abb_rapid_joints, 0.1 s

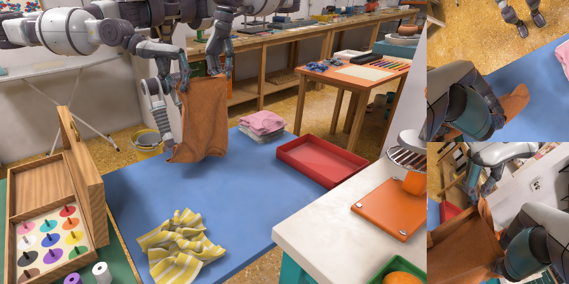R joints 107 78 -87 122 77 -28 -12, 688 -273 315, 50 8 -86, 49 79 36, 0, tips 20 48 153, 30 63 155, 4 59 154. L joints 116 21 -86 96 99 -81 -95, 691 -103 318, 57 -11 -81, 80 29 53, 0, tips 21 -53 151, 27 -68 153, 6 -66 153. Torso joints 485. Base. Camera 1412 -621 585, -73 46 -51, 55 83 -5
T_ROB_R: MoveAbsJ [107.3,78.1,-86.9,121.7,77.5,-28.0,-11.7], vmax, fine, tool0;
T_ROB_R: g_MoveTo 0.0;
T_ROB_R: Set_thumb [19.9,47.9,153.4];
T_ROB_R: Set_index [30.0,62.8,155.0];
T_ROB_R: Set_middle [3.6,59.2,153.6];
T_ROB_L: MoveAbsJ [115.7,21.1,-85.5,96.3,99.0,-81.1,-94.8], vmax, fine, tool0;
T_ROB_L: g_MoveTo 0.0;
T_ROB_L: Set_thumb [20.9,-53.0,150.7];
T_ROB_L: Set_index [27.0,-68.0,153.0];
T_ROB_L: Set_middle [5.7,-66.3,153.3];
Set_torso [485.3];
Set_base [0.0,0.0,0.0];

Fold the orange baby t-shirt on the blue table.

T_ROB_R: MoveAbsJ [106.1,76.2,-87.2,119.0,75.9,-26.5,-11.0], vmax, fine, tool0;
T_ROB_R: g_MoveTo 0.5;
T_ROB_R: Set_thumb [25.8,84.3,136.7];
T_ROB_R: Set_index [28.2,36.5,142.2];
T_ROB_R: Set_middle [6.6,49.6,147.9];
T_ROB_L: MoveAbsJ [114.5,21.6,-85.9,94.1,98.8,-77.6,-94.3], vmax, fine, tool0;
T_ROB_L: Set_thumb [25.3,-80.2,137.7];
T_ROB_L: Set_index [28.7,-48.5,144.2];
T_ROB_L: Set_middle [6.4,-57.1,148.3];
Set_torso [484.0];
